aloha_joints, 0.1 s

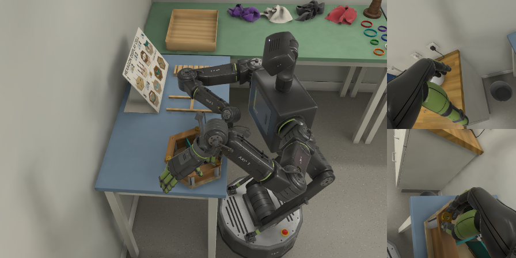R joints 88 11 -90 129 51 -88 86, 322 77 964, 0 0 -100, 85 53 0, 15, tips 19 31 124, 22 65 126, 5 58 124, -10 43 56, -22 42 51. L joints 125 50 -81 74 87 -97 23, 523 341 1286, -1 0 -100, -100 0 1, 96, tips 15 12 123, 21 -106 124, 4 -106 125, -13 -107 122, -28 -104 102. Torso joints 409. Base. Camera 622 955 2207, -15 -65 -75, -97 26 -3
[2.173, 0.879, -1.410, 1.291, 1.511, -1.696, 0.404, 1.00, 0.015, 0.012, 0.123, 0.021, -0.106, 0.124, 0.004, -0.106, 0.125, -0.013, -0.107, 0.122, -0.028, -0.104, 0.102, 1.534, 0.200, -1.574, 2.246, 0.890, -1.532, 1.500, 0.16, 0.019, 0.031, 0.124, 0.022, 0.065, 0.126, 0.005, 0.058, 0.124, -0.010, 0.043, 0.056, -0.022, 0.042, 0.051, 0.409, 0.000, 0.000, 0.000]

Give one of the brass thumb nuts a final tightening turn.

[2.172, 0.878, -1.411, 1.290, 1.511, -1.695, 0.404, 1.00, 0.015, 0.012, 0.123, 0.021, -0.106, 0.124, 0.004, -0.106, 0.125, -0.013, -0.107, 0.122, -0.028, -0.104, 0.102, 1.535, 0.198, -1.574, 2.243, 0.892, -1.533, 1.502, 0.01, 0.019, 0.053, 0.117, 0.021, 0.049, 0.121, 0.005, 0.054, 0.122, -0.011, 0.043, 0.055, -0.021, 0.041, 0.052, 0.409, 0.000, 0.000, 0.000]
